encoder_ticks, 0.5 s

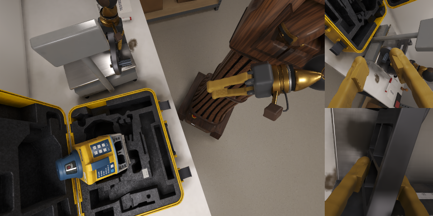R joints 147 52 -38 100 4 -13 -106, 317 -607 162, 23 -4 -97, 63 -76 18, 26. L joints 100 15 82 117 -135 -41 151, 408 -158 381, 37 -76 -53, 18 -50 84, 32. Torso joints 522. Camera 610 -215 760, -23 -11 -97, -47 88 2
3722,2641,1612,3190,2095,1905,846,26,3189,2222,2979,3385,508,1576,3768,32,522

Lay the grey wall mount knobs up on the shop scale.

3725,2640,1611,3200,2094,1924,845,60,3189,2223,2979,3385,509,1576,3767,32,522
